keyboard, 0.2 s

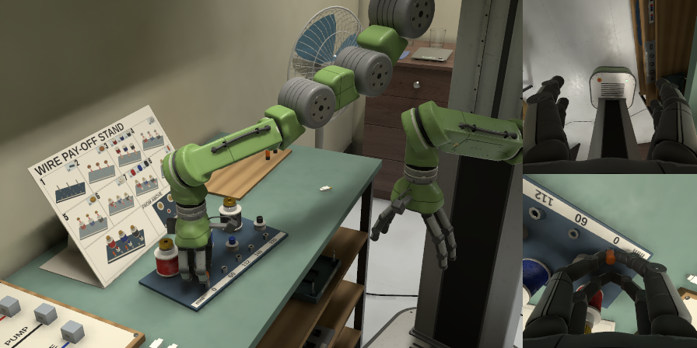R -154 707 945, 0 100 0, -8 0 -100, 7, tips 19 -10 146, 18 13 146, -18 6 146, -18 -4 146. L 284 623 914, 0 100 0, -74 0 67, 126, tips 18 74 147, 18 -74 147, -18 -74 147, -18 74 147. Base. Camera 748, -1 45 89, 100 3 0

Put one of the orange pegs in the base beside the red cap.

R> d1 r1 x7 thumb 0 -20 12 index 0 29 17 middle 0 29 19 ring 0 -29 20
